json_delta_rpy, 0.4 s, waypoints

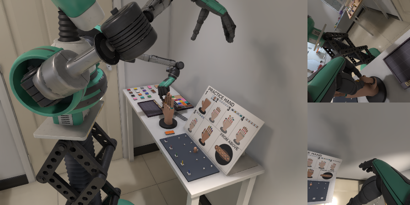R 492 14 630, 0 0 -100, 100 0 0, 96, tips 15 -12 123, 21 106 124, 4 106 125, -13 107 122, -28 104 102. L 346 493 150, 9 -26 -96, 87 49 -5, 1, tips 14 -36 124, 16 -60 125, 7 -45 63, -10 -43 56, -22 -42 51. Base. Camera 336 -772 792, -4 88 -47, 100 5 1

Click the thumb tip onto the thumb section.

{"right": {"position": {"x": -0.7, "y": -0.9, "z": 0.1}}, "left": {"position": {"x": 0.2, "y": 0.1, "z": 1.6}, "grip": 0.06, "thumb": {"thumb_x": 0.9, "thumb_y": 3.9, "thumb_z": 0.0}, "index": {"index_x": 0.1, "index_y": -3.8, "index_z": 0.0}, "middle": {"middle_x": -0.1, "middle_y": 0.7, "middle_z": 0.8}, "ring": {"ring_x": -0.3, "ring_y": 0.6, "ring_z": 0.2}, "little": {"little_x": 0.4, "little_y": 0.0, "little_z": 0.2}}, "base": {"forward": -0.1, "left": -0.1, "turn_left": 0.0}}
